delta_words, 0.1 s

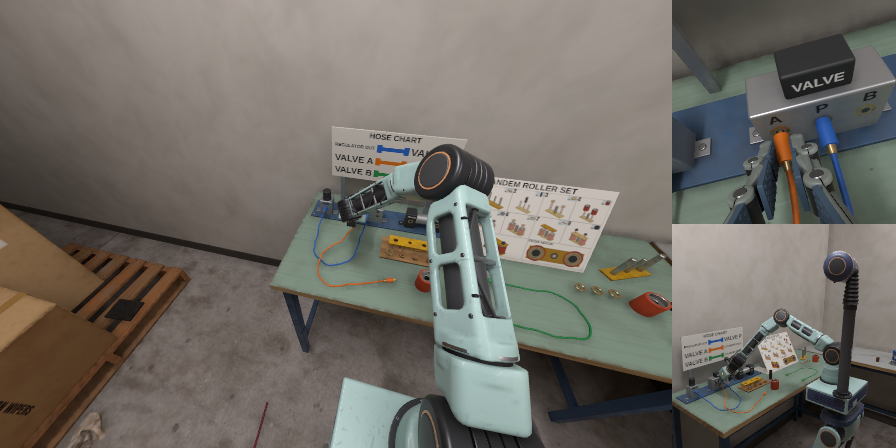R 89 651 712, 17 71 69, 97 0 -23, 14. Base. Head 14 45. Camera 716, 0 70 71, 100 0 0

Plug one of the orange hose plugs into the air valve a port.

R right 9 up 4 away 18 tipaway 1 close 14 B500500500 E500500
